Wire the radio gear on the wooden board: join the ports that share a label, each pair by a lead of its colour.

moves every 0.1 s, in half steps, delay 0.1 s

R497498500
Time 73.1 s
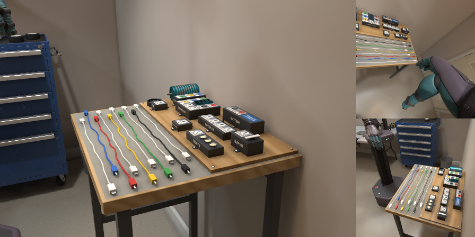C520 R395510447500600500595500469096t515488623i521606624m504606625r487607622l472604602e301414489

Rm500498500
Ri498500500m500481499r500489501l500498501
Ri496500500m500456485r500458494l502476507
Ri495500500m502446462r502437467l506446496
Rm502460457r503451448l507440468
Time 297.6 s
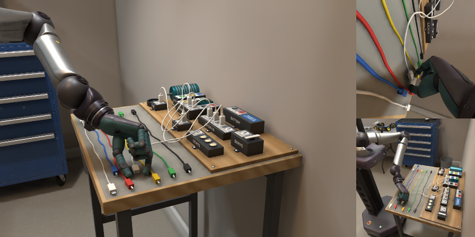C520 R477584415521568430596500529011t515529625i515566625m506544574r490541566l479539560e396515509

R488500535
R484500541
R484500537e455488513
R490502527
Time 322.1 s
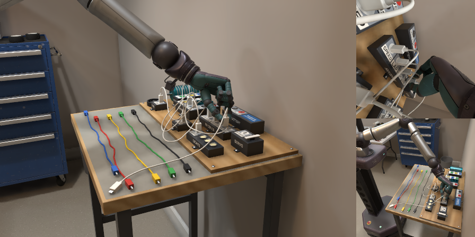C520 R532571464528568433592500538003t516533624i516557626m507545563r490543556l478542551e424477492

hold
R498490498
R498478498
R500460496
R504446496
R507440492
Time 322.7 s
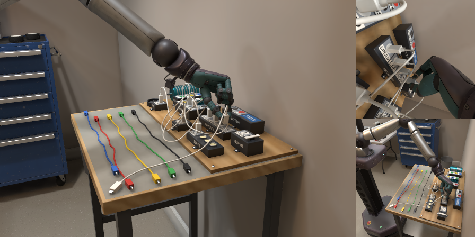C520 R532568464528568433592500538003t516533624i516557626m507545563r490543556l478542551e424474491

R513442489
R517456487
R521470485
R515484487
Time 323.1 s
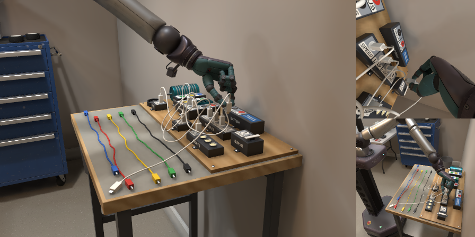C520 R534559463528568433592500538003t516533624i516557626m507545563r490543556l478542551e425467487

hold
hold
hold
hold
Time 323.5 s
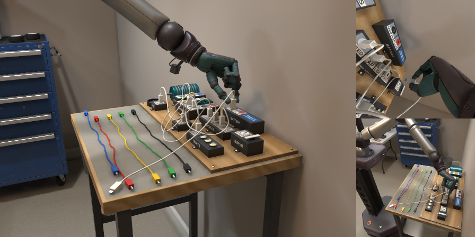C520 R536557461528568433592500538003t516533624i516557626m507545563r490543556l478542551e427465485

R510502505
R521508515
R529520520
R529530522
R521540519
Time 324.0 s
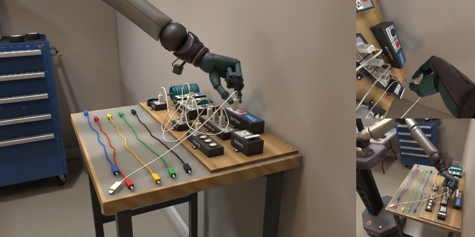C520 R538558463528568433592500538003t516533624i516557626m507545563r490543556l478542551e429467484

R515546513
R504546508
R496540502
R486528497
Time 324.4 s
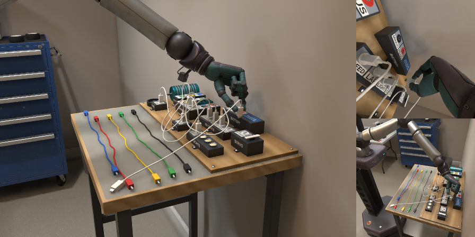C520 R542566466528568432592500538003t516533624i516557626m507545563r490543556l478542551e432474484

R477520491
R471510486
R469506486
R471502486
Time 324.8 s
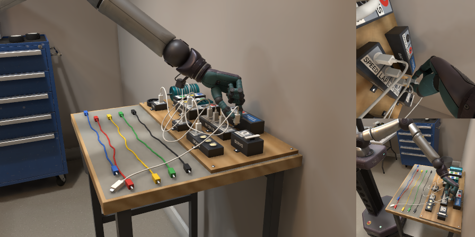C520 R539570466528568433592500538003t516533624i516557626m507545563r490543556l478542551e430477487

R475500485
hold
R492498493
hold
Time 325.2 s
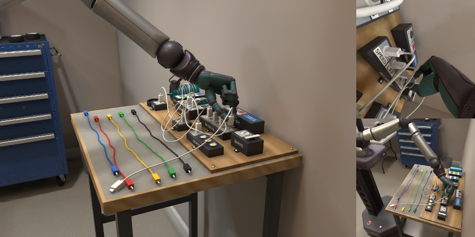C520 R535570464528568433592500538003t515533624i516557626m507545563r490543556l478542551e427477490

hold
hold
R496504498502500498500
R494508498502500496500
R494510496
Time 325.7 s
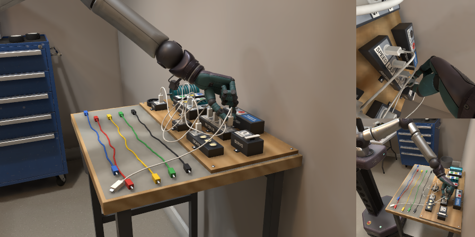C520 R535570464528568433592500538003t515533624i516557626m507545563r490543556l478542551e427477490

R498508496
R500504498502500498500
R500502498
Rt502514496i503485494
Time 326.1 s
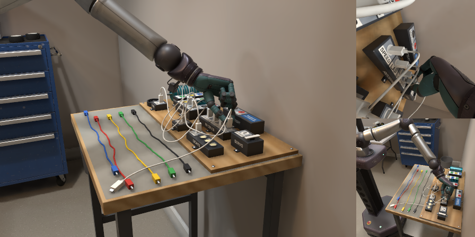C520 R534572464529568433592498538003t514533624i516557626m507545563r490543556l478542551e425480493

Rt502516495i503482493
Rt503518494i504480492
Rt503521493i504479491
Rt503522492i501476489
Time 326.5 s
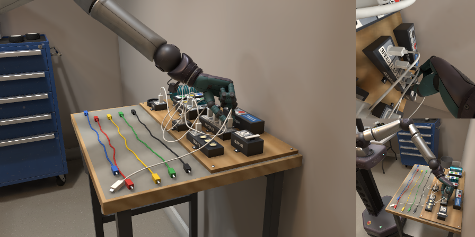C520 R534572464530568433592497538002t514534624i519557626m507545563r490543556l478542551e425480493

Rt505519494i498480491
Rt506514496i501485494
Rt506511497i501488496
Rt504507498i501495498r499500500
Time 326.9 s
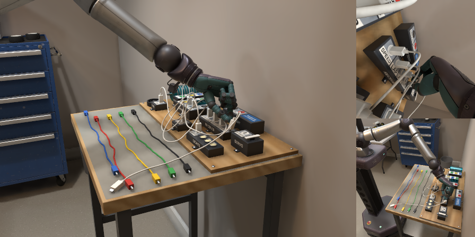C520 R534572464529568433592498538000t512540623i517548623m507545563r490543556l478542551e425480493

Rt504508497i501493497
Rt503501502i500501502m499499512r500497511l501497509
R500496498t503491502i498508503m500499508r500498508l501497506
R502480498t504489501i498513501m500500506r500499505
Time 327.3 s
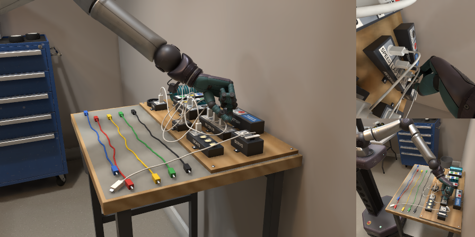C520 R534572464530568433592498538000t512539623i517549625m506544566r490542558l478541553e425480493

R506460498500502500500t503490500m500500503r500500502l500500502
R510444493506512502500t500497500r500500502e529430448
R513438489512524503500t499501500r500500502e542418425
R513440483518534505500e547422415
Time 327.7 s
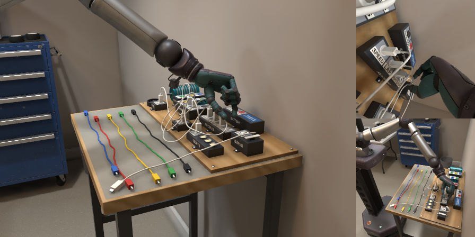C520 R535566464527569433593497535009t516529625i515561625m506544574r490540565l478539559e428472487

R513444481520540507500i500501500e543442421
R509450479522542507500
R507458476524542507500
R504464472524542505500
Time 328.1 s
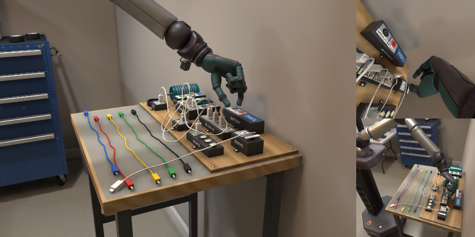C520 R537559462513576437598497517007t515530624i515562625m506544574r490540566l478539559e433464478

R502468470524542503500
R500474468524544501500
R500478464524544499500
R498484462524544497500
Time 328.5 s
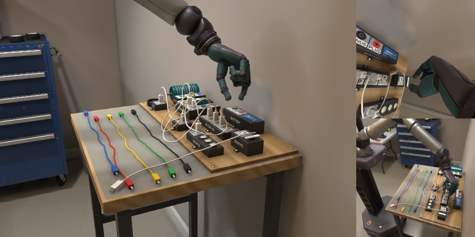C520 R537554458498584446600498493007t515531624i515562625m506544574r490540566l478539559e436461470

R496488460524542495500
R494494460524542493500
R494498460524542493500
R492502460522544493500
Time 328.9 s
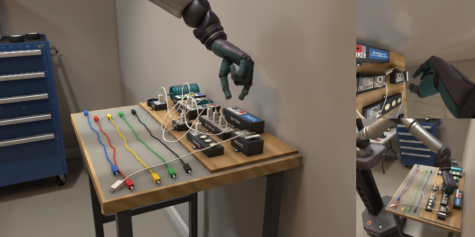C520 R536552452489591460595498469007t515531624i515562625m506544574r490540566l478539559e439460466

R492504460521544491500
R492508462521544489500
R492512462521542487500
R492516462519542487500
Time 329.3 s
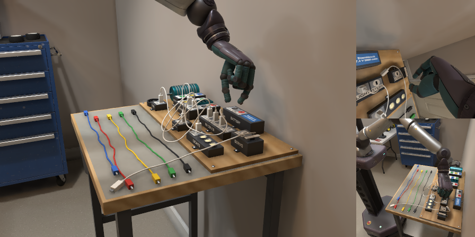C520 R535553447485596475585499447007t515531624i515562625m506544574r490540566l478539559e440460463

R490522467519542485500
R492526468517542485500
R492530470517544483500
R494536472515544481500
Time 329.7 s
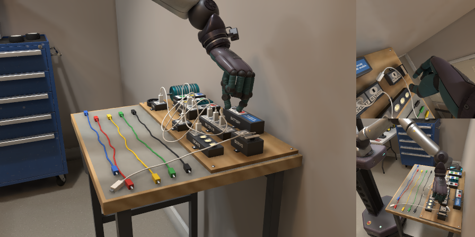C520 R534557442489599489570500428007t515531624i515562625m506544574r490540566l478539559e441460462

R494542474513542481500
R497546478509532485500
R499542484507522490500
R499530490
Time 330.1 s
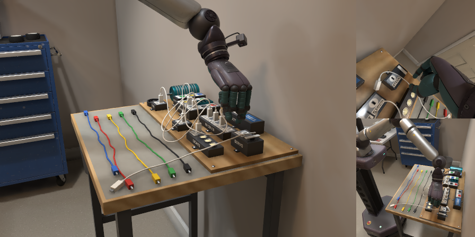C520 R533563438497600498551500414007t515531624i515562625m506544574r490540566l478539559e443464463

hold
hold
hold
hold
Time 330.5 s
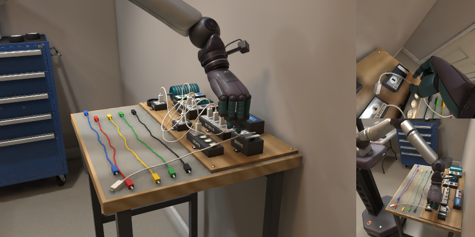C520 R534567437500600500547500412007t515531624i515562625m506544574r490540566l478539559e444467463

R500512498500506500500
R500524498500510500500
R500530496500510500500
R500528496
R500522498
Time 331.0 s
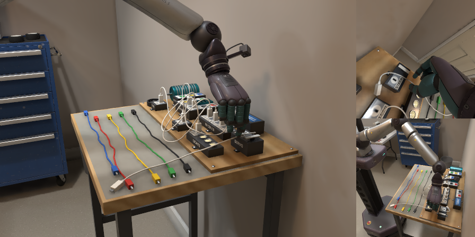C520 R534570437500600500543500410007t515531624i515562625m506544574r490540566l478539559e445470463

R500514498
R498508500
hold
hold
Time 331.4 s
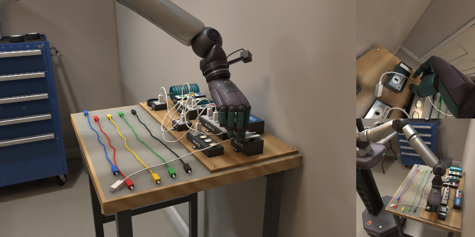C520 R534573437500600500542500409007t515531624i515562625m506544574r490540566l478539559e446472463

Rt500505500i500495500
hold
R500498498t500505500i501495500
Rt500505500i501494500
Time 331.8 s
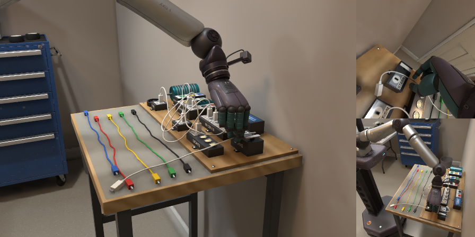C520 R534573437500600500542500409002t515534625i516559626m506544574r490540566l478539559e446472464

Rt500505500
Rt500505500i500494500
Rt500505500i501494499
Rt500507499i501493498
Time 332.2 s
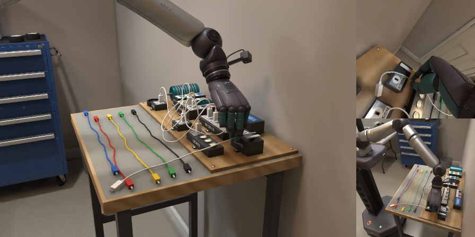C520 R534573437500600500542500409000t515538625i516554626m506544574r490540566l478539559e446472464

Rt500508499
Rt500505498
Rt501511496i502487496m500500498r500500499l501500499
Rt502517493i504481493m500500497r500500497l501500497
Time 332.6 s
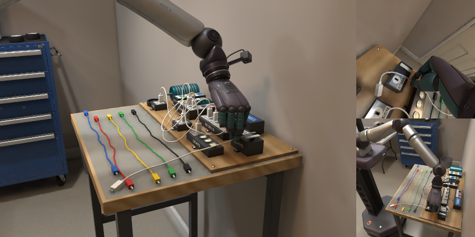C520 R534573437500600500542500409000t515541625i516553626m506544574r490540566l478539559e446472464

Rt502520492i504480492m500500497
Rm500500497r500500497l501500497
R498498498t502520492i504482492m500500497r500500497
R498486500m500500497l500500498
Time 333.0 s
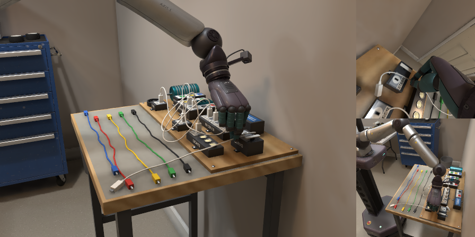C520 R534573437500600500542500409000t515541625i517550625m506544570r490540562l479539556e446472464

R498472502m500500497r500500497l500500498
R498448504m500500497l500501498
R496430504m500500497r500501497l500501498
R496414504m500500497l500501498e481450491
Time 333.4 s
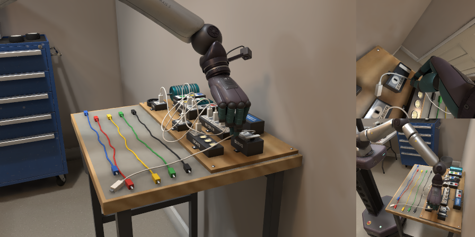C520 R534570437500600500542500409000t515541625i517551625m506544567r490540559l479540553e445470464

R494408504m500501498e479446487
R492406504m500501498r500501499l500501499
R490406503
R486406501r500501499
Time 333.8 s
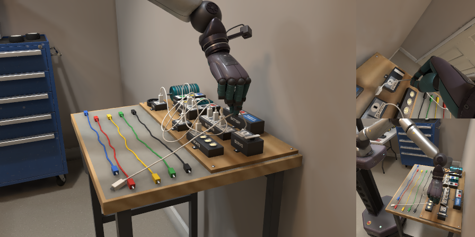C520 R533556438500600500542500409000t515541625i517551625m506545563r490541557l478541551e441461462

R480408499r499501499
R466414496500496500500
R454422497500490500500
R440432496500482500500
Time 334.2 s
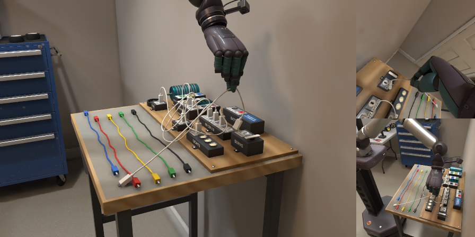C520 R531541439500600500543500410000t515541625i517551625m506545563r490542556l478541551e436452461

R430442498500476500500
R420456499500470502500
R412470501500466502500
R408480504500462502500
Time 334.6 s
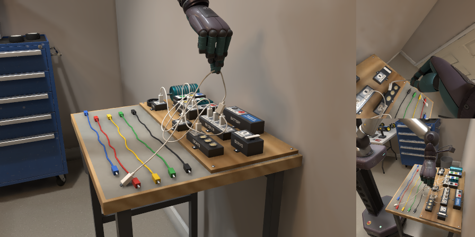C520 R519531439500600500555500417000t515541625i517551625m506545563r490542556l478541551e421436459

R406488506500458500500
R406494506500456500500
R404498508500454500500
R406502510500454500500
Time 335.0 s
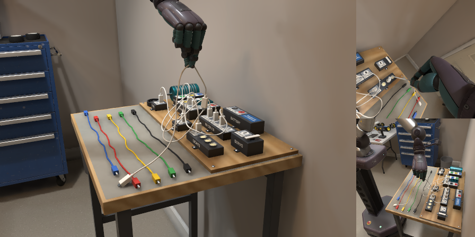C520 R506529439500600500571500429000t515541625i517551625m506545563r490542556l478541551e410428456

R407506512500452500500
R409510514500452502500
R411512515502452502500
R413514517502454502500
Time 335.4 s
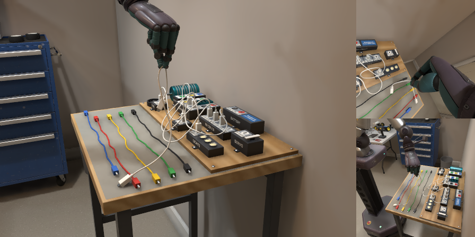C520 R489530442500600500588500453000t515541625i517551625m506545563r490542556l478541551e396419448

R413518521502454500500
R411520523500454500500
R411524525500452500500
R411526525500454500500
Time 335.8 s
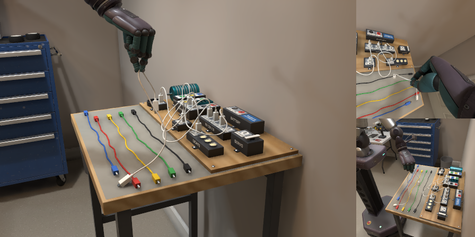C520 R477532445500600500597500475000t515541625i517551625m506545563r490542556l478541551e389417444

R414528527502456502500
R418528529502460502500
R422528531500462502500
R424528533500464500500
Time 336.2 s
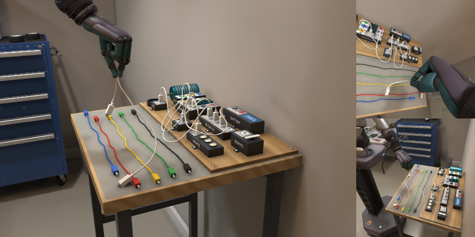C520 R463537450500600500600500500000t515541625i517551625m506545563r490542556l478541551e382415443

R426528535500466500500
R432526532500472500500
R442522528500478500500e469514550
R455518523500486500500e473514546
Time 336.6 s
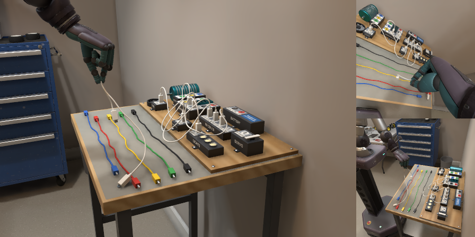C520 R451541455499600500598501519000t515541625i517551625m506545563r490542556l478541551e376417451

R465514516502492500500e478512537
R477510511e485508523
Re491504511
hold
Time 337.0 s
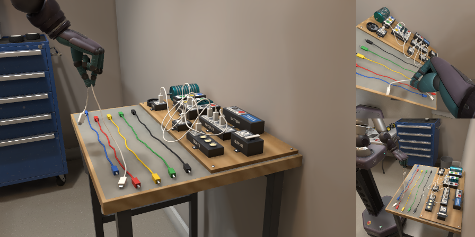C520 R445544459500600500597500525000t515541625i517551625m506545563r490542556l478541551e372419457

hold
hold
hold
hold
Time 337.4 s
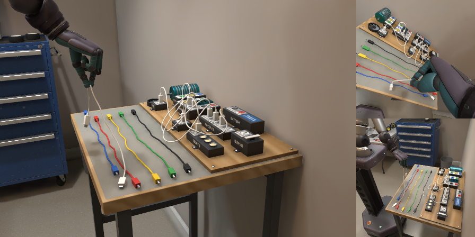C520 R444544459500600500597500525000t515541625i517551625m506545563r490542556l478541551e371419458

hold
hold
hold
hold
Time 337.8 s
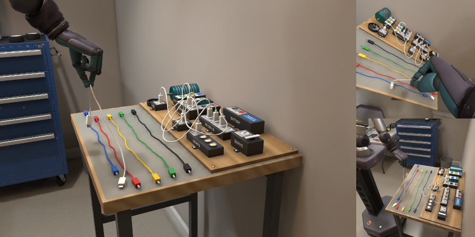C520 R444544459500600500597500525000t515541625i517551625m506545563r490542556l478541551e371419458

hold
hold
hold
hold
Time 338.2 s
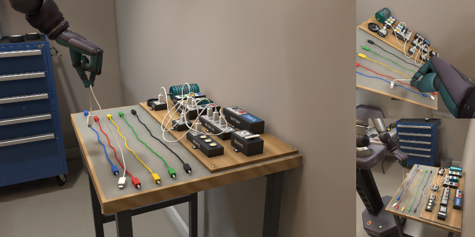C520 R444544459500600500597500525000t515541625i517551625m506545563r490542556l478541551e371419458

R487512519500492500500
R476526540500484500500
R469540554500478500500
R469544554500476500500
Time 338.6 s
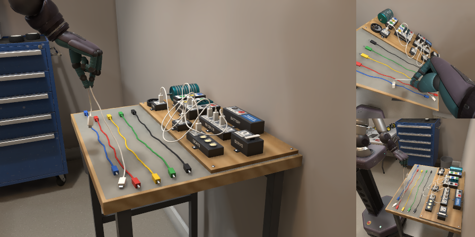C520 R443546462500600500596500528000t515541625i517551625m506545563r490542556l478541551e371421461

R478544537
R489540517500490500500
R498530492
R506522474
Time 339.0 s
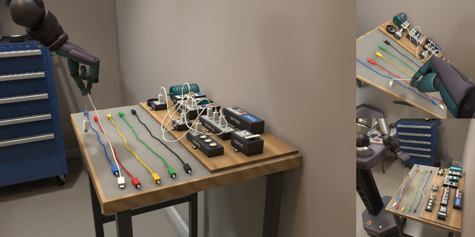C520 R439553469500600500592500538000t515541625i517551625m506545563r490542556l478541551e371428475

R513516455
R521516443e566532534
R526520432
R528526428
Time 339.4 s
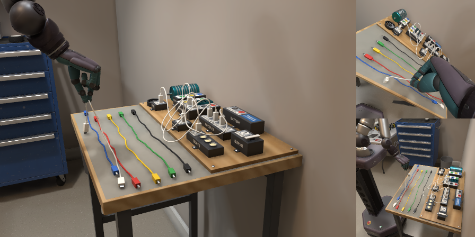C520 R441556464500600500592500539000t515541625i517551625m506545563r490542556l478541551e378433481

R530536426
R528544428
R526554432e628592530
R524562438e626602522
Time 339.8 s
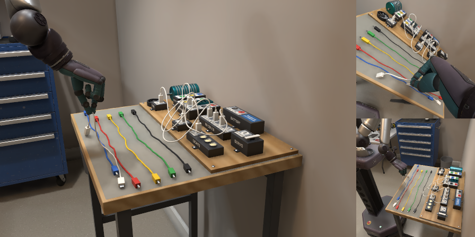C520 R446561452500600500592500539000t515541625i517551625m506545563r490542556l478541551e395442487

R521570447e617608517
R517572453e605606508
R512570463e584598503
R506564472
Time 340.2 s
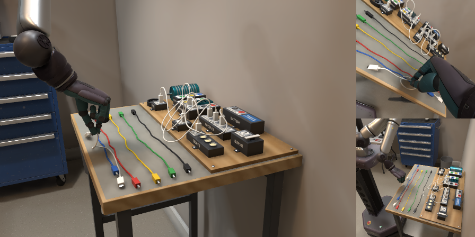C520 R450572444500600500592501539000t515541625i517551625m506545563r490542556l478541551e415459490

R505550482
R501536488
R502520492
hold
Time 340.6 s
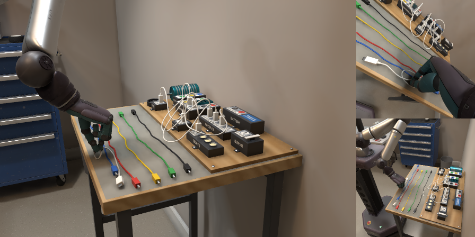C520 R451581440500600500592500539000t515541625i517551625m506545563r490542556l478541551e424470490

hold
hold
hold
hold
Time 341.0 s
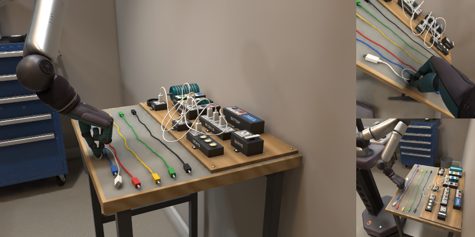C520 R451583440500600500592500539000t515541625i517551625m506545563r490542556l478541551e425472490

hold
hold
R500498498
Rr500501500
Rt501513495i502488495m500500502r500500502l500500501
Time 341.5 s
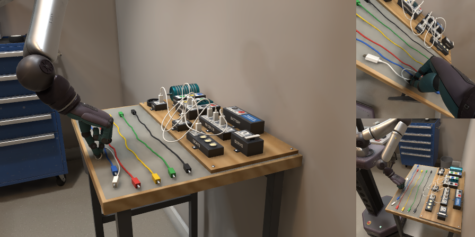C520 R451582440500600500592500539000t515541625i517551625m506545563r490543556l478541551e425472490

Rt500499498i500502499m500499506r500499504l501499503
R498498498t500490500i499512500m500497509r500499506l501498507
Rt500488500i498514500m500499509r500499504
Rt500489500i498512500m500499504
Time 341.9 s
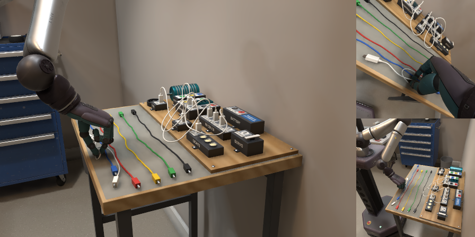C520 R451582440500600500592500539000t515536624i516557625m506542570r490542561l479540556e425472490

Rt500496500i499504500m500501502r500500502l500500502
Rm500501501r500500502
R500496500t500501500r500500502
R498482504502500500500r500500502
